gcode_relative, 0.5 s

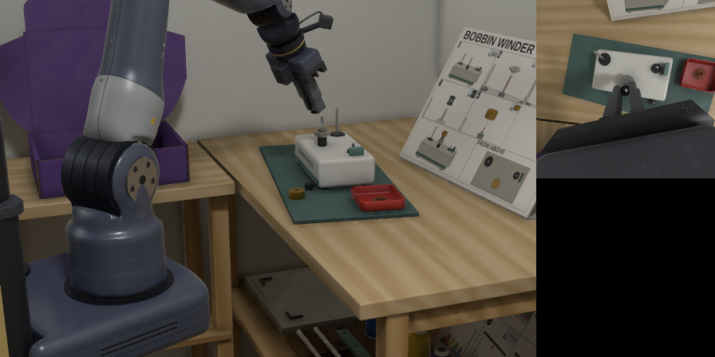R 579 121 955, 47 -3 -88, -8 -100 -1, 16. Base. Camera -562 -1095 1337, 61 73 -30, 76 -65 -2

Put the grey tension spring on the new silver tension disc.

G91 G1 X4.6 Y-0.1 Z-2.1 A0.0 B0.0 C0.0 S0.4
